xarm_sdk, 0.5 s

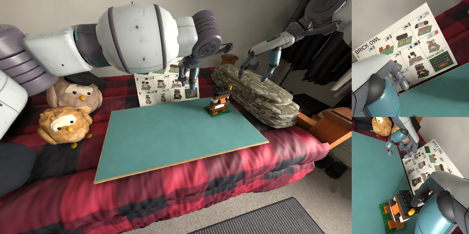R 715 -436 258, 0 0 -100, 52 86 0, 48, tips 21 11 153, 21 105 155, 9 54 93. L 748 -145 207, 1 0 -100, -98 -22 -1, 38, tips 22 -18 143, 22 -98 145, 9 -54 93. Camera 262 -14 481, 73 -12 -68, -16 -99 0
right.set_servo_cartesian([714.8, -436.4, 258.2, -180.0, 0.1, 148.9])
right.set_gripper_position(344)
right.move_thumb(21.0, 11.1, 153.2)
right.move_index(21.3, 105.0, 154.6)
right.move_middle(8.9, 54.3, 92.5)
left.set_servo_cartesian([747.7, -145.1, 206.8, -179.6, -0.1, -77.5])
left.set_gripper_position(269)
left.move_thumb(22.2, -18.3, 143.0)
left.move_index(22.4, -98.4, 144.9)
left.move_middle(8.8, -54.2, 92.6)

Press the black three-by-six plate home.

right.set_servo_cartesian([693.6, -470.9, 262.2, -179.6, -0.1, 148.9])
right.set_gripper_position(558)
right.move_thumb(21.0, -11.0, 152.2)
right.move_index(21.1, 125.9, 153.7)
right.move_middle(8.0, 54.0, 92.3)
left.set_servo_cartesian([748.0, -144.7, 206.7, -179.6, 0.0, -77.4])
left.move_thumb(21.8, -18.7, 143.3)
left.move_index(22.3, -98.6, 145.1)
left.move_middle(8.8, -54.2, 92.3)
